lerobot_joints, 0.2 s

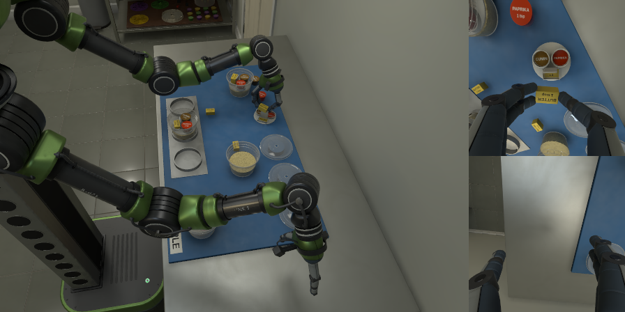R joints 13 38 80 -36 -97 -126, 665 -421 148, 0 0 -100, -20 98 0, 126, tips 0 -75 146, 12 74 147, -12 74 147. L joints 3 42 66 24 -85 142, 722 210 105, -14 3 -99, 77 -63 -13, 32, tips 0 25 145, 12 -23 147, -12 -23 146. Torso joints 629. Base. Camera 429 -709 985, 12 61 -78, 98 -17 2
{"right_j1.pos": 12.8, "right_j2.pos": 38.0, "right_j3.pos": 79.7, "right_j4.pos": -36.4, "right_j5.pos": -96.8, "right_j6.pos": -125.6, "right_grip.pos": 100, "right_thumb_x.pos": 0.0, "right_thumb_y.pos": -74.8, "right_thumb_z.pos": 145.5, "right_index_x.pos": 11.5, "right_index_y.pos": 73.8, "right_index_z.pos": 147.0, "right_middle_x.pos": -11.5, "right_middle_y.pos": 74.4, "right_middle_z.pos": 147.0, "left_j1.pos": 2.7, "left_j2.pos": 41.9, "left_j3.pos": 66.2, "left_j4.pos": 23.9, "left_j5.pos": -84.7, "left_j6.pos": 142.3, "left_grip.pos": 25, "left_thumb_x.pos": 0.0, "left_thumb_y.pos": 25.4, "left_thumb_z.pos": 145.3, "left_index_x.pos": 11.5, "left_index_y.pos": -23.1, "left_index_z.pos": 146.7, "left_middle_x.pos": -11.5, "left_middle_y.pos": -23.5, "left_middle_z.pos": 146.4, "t1.pos": 629.1, "forward.pos": 0.0, "left.pos": 0.0, "turn_left.pos": 0.0}

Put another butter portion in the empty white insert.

{"right_j1.pos": 12.9, "right_j2.pos": 37.9, "right_j3.pos": 79.7, "right_j4.pos": -36.4, "right_j5.pos": -96.8, "right_j6.pos": -125.6, "right_grip.pos": 100, "right_thumb_x.pos": 0.0, "right_thumb_y.pos": -74.7, "right_thumb_z.pos": 145.6, "right_index_x.pos": 11.5, "right_index_y.pos": 73.6, "right_index_z.pos": 147.2, "right_middle_x.pos": -11.5, "right_middle_y.pos": 74.4, "right_middle_z.pos": 147.0, "left_j1.pos": 2.5, "left_j2.pos": 41.8, "left_j3.pos": 63.4, "left_j4.pos": 19.1, "left_j5.pos": -79.6, "left_j6.pos": 148.8, "left_grip.pos": 13, "left_thumb_x.pos": 0.0, "left_thumb_y.pos": 21.2, "left_thumb_z.pos": 144.5, "left_index_x.pos": 11.5, "left_index_y.pos": -18.6, "left_index_z.pos": 145.7, "left_middle_x.pos": -11.5, "left_middle_y.pos": -19.1, "left_middle_z.pos": 145.5, "t1.pos": 629.1, "forward.pos": 0.0, "left.pos": 0.1, "turn_left.pos": 0.0}
